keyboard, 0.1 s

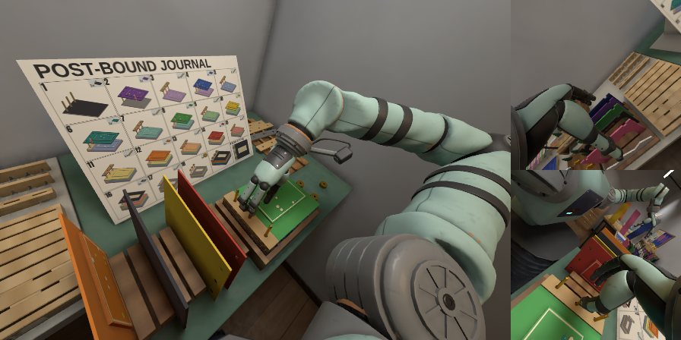R 71 279 198, -4 99 -14, -72 -13 -68, 32, tips 13 17 104, 18 61 106, 3 62 106. L -386 178 -73, 0 100 0, 68 0 -73, 81, tips 13 10 103, 18 -89 104, 3 -90 105. Base. Head -44 31. Camera 411, 16 69 71, 98 -22 0

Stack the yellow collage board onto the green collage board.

R> a14 r14 s4 k1 l2 x11
